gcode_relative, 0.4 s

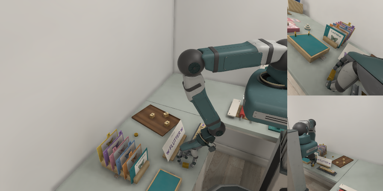R 330 205 24, -6 30 -95, 98 18 0, 25, tips 15 19 124, 15 75 125, 7 43 74. Camera 146 840 847, 45 -71 -54, -86 -50 -6

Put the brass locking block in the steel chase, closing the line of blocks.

G91 G1 X0.0 Y0.0 Z0.0 A0.0 B0.0 C0.0 S16.3
M100 (thumb) 0.0 7.4 0.6
M100 (index) -0.1 -6.6 0.1
